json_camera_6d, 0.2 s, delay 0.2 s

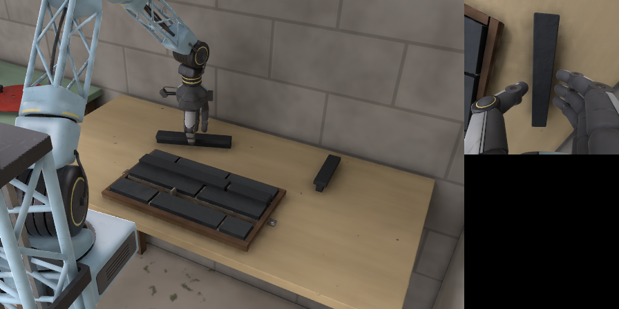R -127 -76 1555, -2 82 57, 10 -57 82, 51, tips 0 -39 176, 30 36 178, 0 36 178, -30 36 178. Base. Camera 836, 2 -84 -54
{"arm": {"position": [-0.127, -0.076, 1.555], "rotation": [-0.995, -0.074, 0.068, 0.098, -0.570, 0.816], "gripper": 0.051, "thumb": [0.000, -0.039, 0.176], "index": [0.030, 0.036, 0.178], "middle": [0.000, 0.036, 0.178], "ring": [-0.030, 0.036, 0.178]}, "base": [0.000, 0.000, 0.000]}

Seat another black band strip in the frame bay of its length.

{"arm": {"position": [-0.128, -0.070, 1.559], "rotation": [-0.995, -0.076, 0.071, 0.102, -0.570, 0.816], "gripper": 0.036, "thumb": [0.000, -0.031, 0.176], "index": [0.030, 0.028, 0.178], "middle": [0.000, 0.028, 0.178], "ring": [-0.030, 0.027, 0.178]}, "base": [0.000, 0.000, 0.000]}
